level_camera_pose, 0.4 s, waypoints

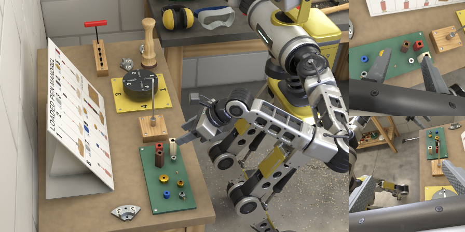R -19 755 1430, 37 54 -76, -92 11 -37, 110. L 51 977 1026, -64 74 22, 30 -2 95, 50. Base. Camera 1146, 2 66 75, 100 -3 0
R495689608537554424408511463110 L513744507436574522530498595050 B500500500

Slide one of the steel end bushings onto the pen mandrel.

L513764482439565545560500580032
